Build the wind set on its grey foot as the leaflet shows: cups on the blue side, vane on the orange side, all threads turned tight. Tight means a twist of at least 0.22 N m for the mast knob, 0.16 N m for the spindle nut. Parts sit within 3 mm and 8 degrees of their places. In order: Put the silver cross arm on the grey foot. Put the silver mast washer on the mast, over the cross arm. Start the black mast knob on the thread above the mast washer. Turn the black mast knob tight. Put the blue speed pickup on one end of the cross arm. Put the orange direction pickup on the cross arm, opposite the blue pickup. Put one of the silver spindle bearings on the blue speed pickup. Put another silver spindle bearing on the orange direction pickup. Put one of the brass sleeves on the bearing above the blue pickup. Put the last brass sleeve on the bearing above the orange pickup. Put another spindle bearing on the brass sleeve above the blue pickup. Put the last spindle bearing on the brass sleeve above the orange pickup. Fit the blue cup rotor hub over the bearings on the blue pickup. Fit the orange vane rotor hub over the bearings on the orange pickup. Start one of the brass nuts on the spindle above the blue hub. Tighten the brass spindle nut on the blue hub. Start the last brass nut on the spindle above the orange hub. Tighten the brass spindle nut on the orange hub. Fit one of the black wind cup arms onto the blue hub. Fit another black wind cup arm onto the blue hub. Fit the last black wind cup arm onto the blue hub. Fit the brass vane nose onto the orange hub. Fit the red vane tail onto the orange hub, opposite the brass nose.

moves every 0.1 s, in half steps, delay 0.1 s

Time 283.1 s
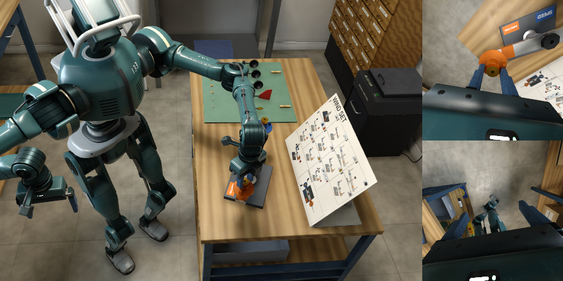C548 R396734392500600500402500481110e327708400 L534746429500600500577500563035e526698503

L501462528500482500500e513478527
L505470555500468500500e525480553
L508484579500458500500
L509494591500450500493
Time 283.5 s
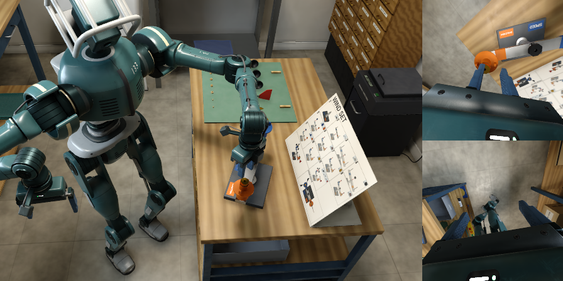C548 R396734392500600500402500481110e328708400 L534740439501600500563500577035e530695513

L509500593500448502500
L507506595500446502500
L507508595500446500500
L509508595500446500500
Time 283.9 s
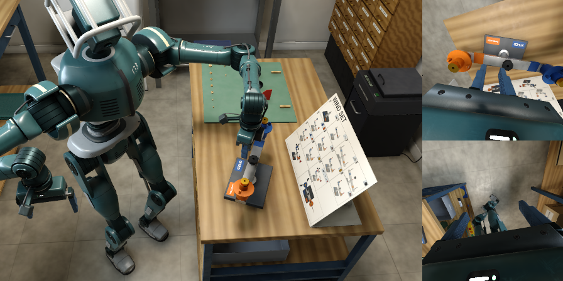C548 R396734392500600500402500481110e328708400 L536741458501600499529500596028e535697533

L509508595502448500500
L509510595502448502500e497502594
Re502500500 L509510593500448500500
L509508593500446500500
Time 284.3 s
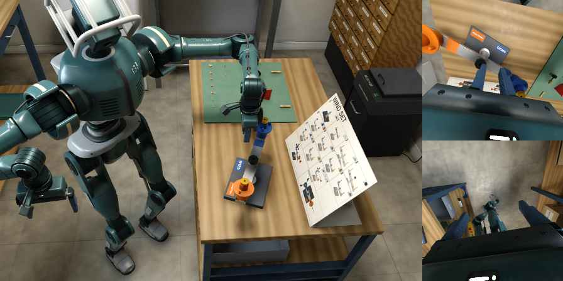C548 R396734392500600500402500481110e327708400 L538742478502600500492501600028e535698553

L509510595502446500500
L509508595502448500500
L507508595500448500500
L507508595500448500500
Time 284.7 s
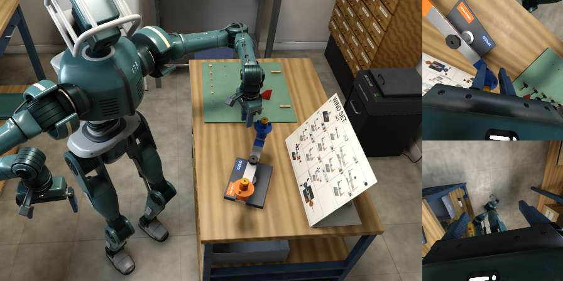C548 R396734392500600500402500481110e328708400 L539744498502600501455500589028e529699572

L509512595500448502500
L508516597502448502500
L508520599502448500500
L508522601502448500500
